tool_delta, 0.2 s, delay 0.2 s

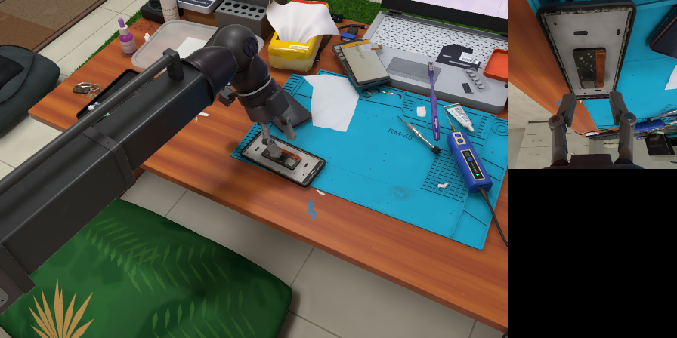R -3 668 631, 34 91 -25, 58 0 81, 38. Camera 717, -6 76 65, 100 8 0

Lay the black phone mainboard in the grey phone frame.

R480500457500501500500
